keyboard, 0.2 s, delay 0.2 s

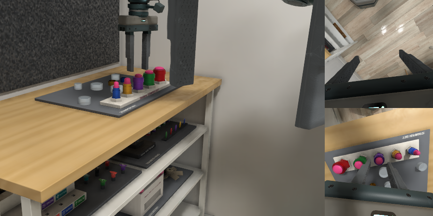R -74 236 1195, 0 100 -1, -73 -1 -68, 51. L 65 74 298, 0 100 0, 62 0 -79, 128. Base. Camera 341, 1 30 95, 100 -3 0

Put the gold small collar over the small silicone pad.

R> a30 f10 w36 e1 x2
